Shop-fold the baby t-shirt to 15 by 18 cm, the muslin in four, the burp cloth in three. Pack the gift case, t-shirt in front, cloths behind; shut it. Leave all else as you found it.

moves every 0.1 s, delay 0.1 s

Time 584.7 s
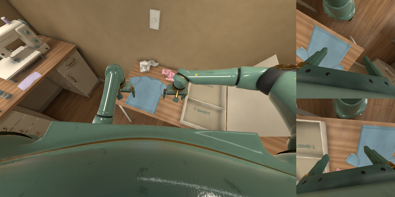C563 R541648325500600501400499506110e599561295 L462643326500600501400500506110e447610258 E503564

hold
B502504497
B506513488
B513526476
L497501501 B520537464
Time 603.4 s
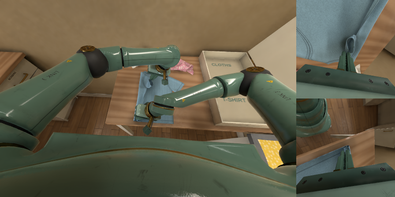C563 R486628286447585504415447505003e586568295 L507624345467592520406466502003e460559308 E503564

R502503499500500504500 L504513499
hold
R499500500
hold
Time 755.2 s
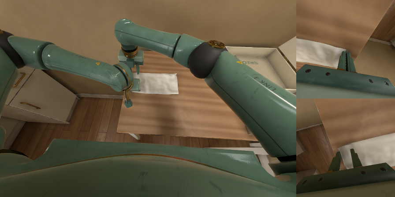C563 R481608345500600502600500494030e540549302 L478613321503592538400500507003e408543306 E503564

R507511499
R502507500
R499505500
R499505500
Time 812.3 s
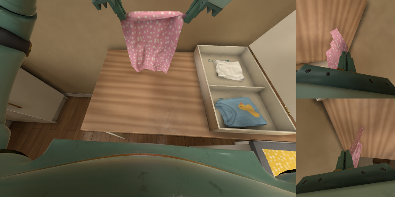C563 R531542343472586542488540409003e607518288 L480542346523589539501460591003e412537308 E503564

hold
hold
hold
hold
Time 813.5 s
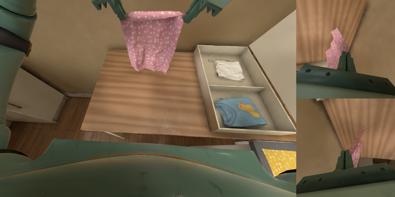C563 R531542343472586542488540409003e607518288 L480542346523589539501460591003e412537308 E503564

hold
hold
hold
hold
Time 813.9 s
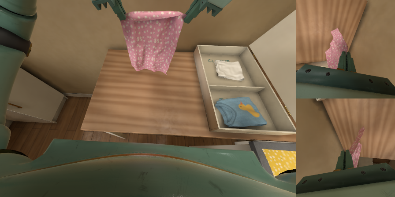C563 R531542343472586542488540409003e607518288 L480542346523589539501460591003e412537308 E503564

hold
hold
hold
R501499509501500499500 L500499508501499501500e507505502
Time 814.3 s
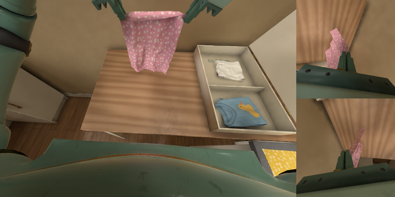C563 R531542343472586542488540409003e607518288 L480542346523589539501460591003e412537308 E503564

R501499519502500498500 L501499518502499501500
R501500524502500498500 L501500524503500501500
R501501524503501498500 L501501524503500501500e510503503
R501500523503501498500 L501499523503499501500e508499503
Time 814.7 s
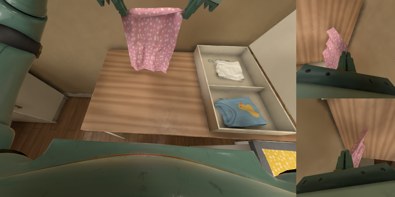C563 R531543352475586544489542410003e603519291 L480543354521588542501457590003e417540309 E503564

R501499523503501498500 L501499523503499501500
R502499523503501498500 L501499523503500501500
R502499524503501498500 L501500524503500501500
R501502522503500499500 L502503522504499501500
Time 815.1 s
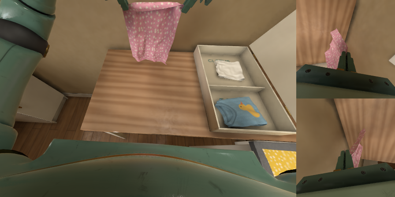C563 R532542362478585547489546412003e598519294 L481542364520587544501455589003e422540311 E503564

R501506521503500500500 L501506521
R501509520503500500500 L501508520503500500500
R501509518503501500500 L501509518503500500500
R500511504501500500500 L500511504501500500500
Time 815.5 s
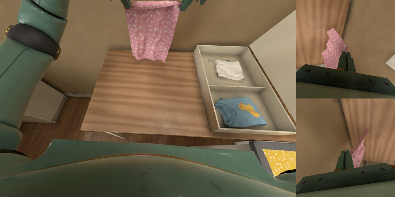C563 R532545369478584549489548413003e596522296 L481545372519586547501452588003e426543311 E503564

R499513488498500500500 L500513489498500500500
R500514480496500500500 L499514480496500500500e491510496
R499515479495499500500 L498515479496500500500
R499516480495499500500 L498515480495500500500
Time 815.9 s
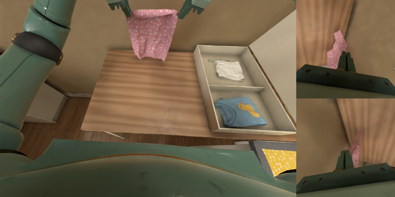C563 R532551366478585547488546412003e597525296 L481551368519587544501455589003e425547311 E503564

R499516479494499500500 L499516480495501501500
R500515479494499500500 L499515480495501501500
R499515480495499500500 L499515480495501500500
R499516481496499500500 L499515480495500500500
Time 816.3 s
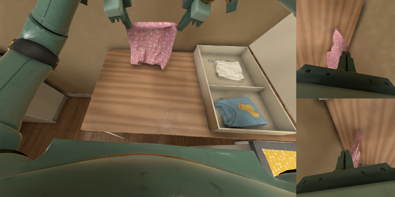C563 R532559357477589539490538408003e601527294 L480558359519591538502461592003e419551309 E503564

R499516481496499500500 L499516481495500500500
R499516481496500500500 L499516481496500500500
R499516481496500500500 L499516481496501501500e493510495
R499516481496499500500 L498516482496501501500
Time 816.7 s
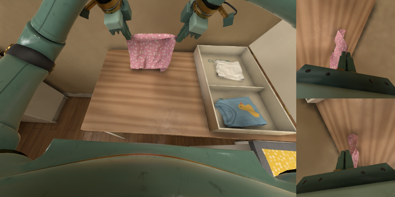C563 R531565350477591535490534406003e604529292 L480565352519592533502466594003e416552307 E503564

R499516481496499500500 L499516482496500500500
R499516481496499500500 L499517482496500500500
R499515483496499500500 L499515483496500500500
R499509489 L499509488
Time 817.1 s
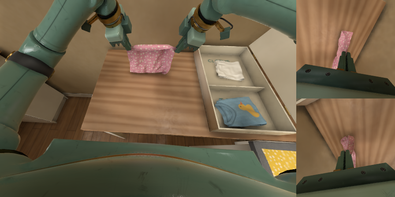C563 R531572342476592530491529405003e606532291 L480572345519594528503471596003e413556305 E503564

hold
R500499499
hold
hold
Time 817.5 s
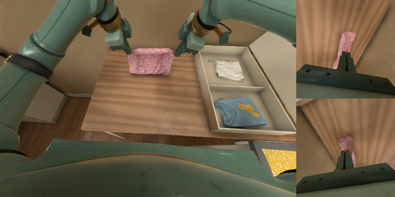C563 R531573341476593529491527404003e607533290 L479573343519595527503472596003e411557304 E503564

hold
hold
hold
L500500500
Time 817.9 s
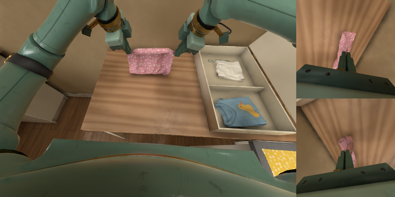C563 R531573341476593529491527404003e607533290 L479573343519595527503472596003e411557304 E503564

R501499499
hold
L500499499
hold
R500501498 L500501498
R500507492498500500500 L499507492498500501500
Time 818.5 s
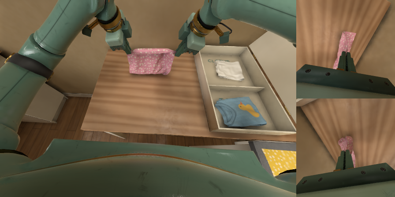C563 R531573341476593529491527404003e607533290 L479573343519595527503472596003e411557304 E503564

R499513485497500500500 L499513485497501501500
R499516481496499500500 L499516481496501500500
R499517480496499500500 L499517480496500500500
R499517481496499500500 L498516481496500500500e495511493
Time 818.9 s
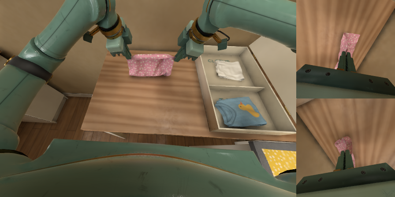C563 R531578336476594526491524403003e608535289 L479578338519595523504476597003e410559303 E503564

R499516481496500500500 L498516482496500500500
R499516481496500501500 L499516482496500500500
R499516481496499501500 L499516482497501501500
R499516481496499500500 L499516481497501501500
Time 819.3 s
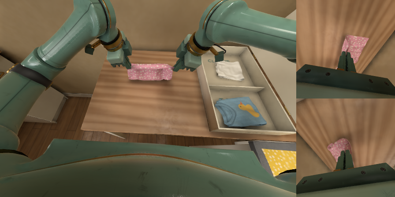C563 R530586327475595520492518402003e610539287 L479586330519597518504481598003e407565299 E503564

R499515482497499500500 L499516481496500500500
R499515481497500500500 L499516481496500500500
R499515481496500500500 L499516481496500500500
R499515481496499500500 L499515482497500500500e497512492
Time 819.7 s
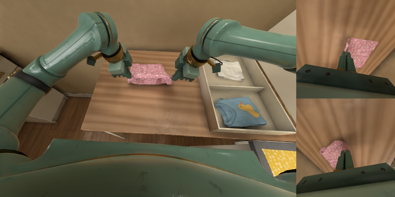C563 R530592321475595516492515401003e611542286 L478592323518597513504486599003e405567297 E503564

R499516481497499500500 L498515482497500500500e497512492
R500516482497499500500 L499515482496501501500e497511492
R499515481496500500500 L499515481496501501500
R499515482496500500500 L499515481497500500500
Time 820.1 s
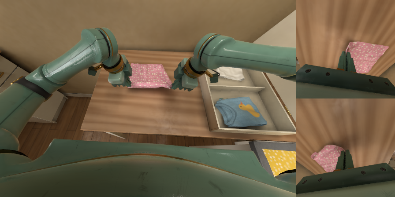C563 R529599312475596511493509401003e612546284 L478599315518598508505491599003e403573292 E503564

R499515481497499500500 L498516482497500500500
R499515481497499500500 L499516482497500500500
R500514481496500500500 L499515481497501501500
R499511479496500500500 L499511479496501501500
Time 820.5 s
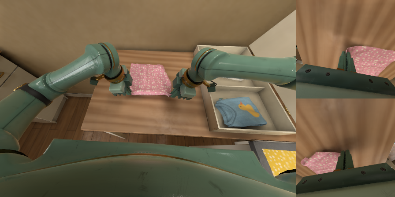C563 R529605306475597507494505400003e613549283 L477605309518598505505495600003e402576289 E503564

R499506478496499501500 L498506479495500500500
R499504477496499501500 L498504477495500500500e496504494
R499504477495499500500 L498504477496500500500
R499505477495499500500 L499505477496501501500
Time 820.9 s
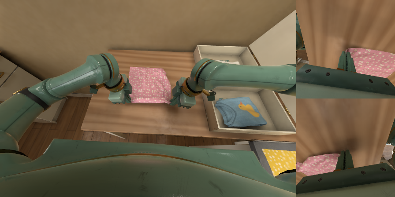C563 R528609296474596501494499400003e614552282 L477609299517598498506501600003e400579286 E503564

R499505477495499500500 L499505477496501501500
R499505477496500500500 L499505477495501500500
R499504479496500500500 L498504479496500500500
R499502487 L499502487497500500500
